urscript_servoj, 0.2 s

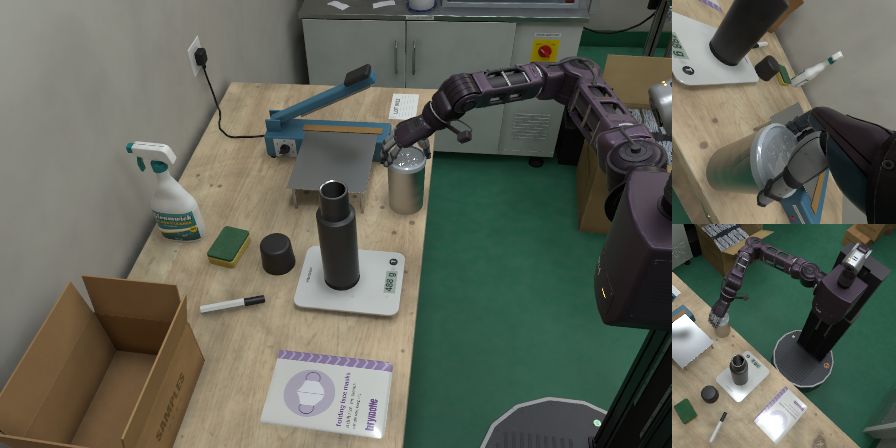R joints 75 81 -68 113 71 -61 12, 484 -342 1045, 11 -19 -98, 94 34 4, 81, tips 10 -9 103, 17 88 105, 3 87 106, -11 83 102, -23 83 88. Torso joints 681. Camera 396 711 1916, 17 -68 -71, -98 -17 -7
servoj([1.3031, 1.4202, -1.1786, 1.9808, 1.2382, -1.0698, 0.2081])
rq_move(0)
set_thumb([0.010, -0.009, 0.103])
set_index([0.017, 0.088, 0.105])
set_middle([0.003, 0.087, 0.106])
set_ring([-0.011, 0.083, 0.102])
set_little([-0.023, 0.083, 0.088])
set_torso([0.681])

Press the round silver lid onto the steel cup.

servoj([1.3103, 1.4157, -1.1722, 1.9793, 1.2458, -1.0864, 0.2050])
rq_move(37)
set_thumb([0.013, 0.016, 0.107])
set_index([0.017, 0.075, 0.108])
set_middle([0.004, 0.081, 0.106])
set_ring([-0.011, 0.080, 0.103])
set_little([-0.024, 0.084, 0.089])
